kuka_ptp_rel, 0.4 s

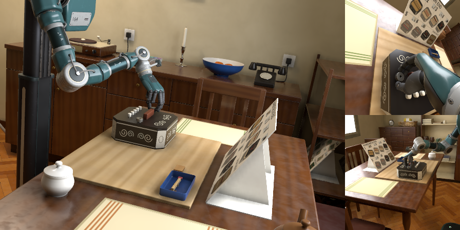R joints 29 7 -64 101 -8 -103 79, 459 79 876, 0 0 -100, 94 -33 0, 25, tips 15 25 125, 24 66 126, 6 64 125, -10 43 56, -22 42 51. Torso joints 787. Base. Camera 1115 -1374 1321, -35 89 -28, 91 40 13

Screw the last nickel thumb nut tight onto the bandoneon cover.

PTP_REL {A1 6.14, A2 13.65, A3 -3.77, A4 6.53, A5 20.75, A6 25.79, A7 -29.01}
GRIP(30.6)
SET_thumb({thumb_x -0.5, thumb_y 3.2, thumb_z 0.0})
SET_index({index_x -0.9, index_y -1.3, index_z 0.1})
SET_ring({ring_x 0.1, ring_y -0.8, ring_z 5.8})
SET_little({little_x 1.3, little_y -1.7, little_z 6.4})
